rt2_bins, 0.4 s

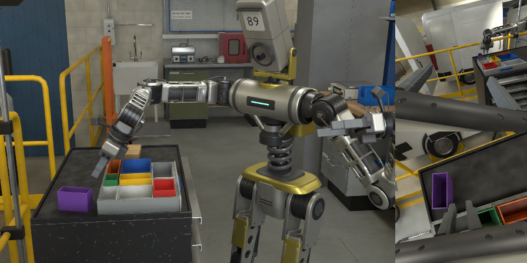R 623 -221 102, 37 -37 -85, -71 -70 0, 20. L 300 361 286, 75 -66 -7, -63 -66 -41, 110. Base. Camera 1313 911 586, -68 -68 -27, -71 70 0

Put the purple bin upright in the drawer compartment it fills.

0 167 117 122 122 122 101 209 128 128 128 128 128 128 0 128 128 128
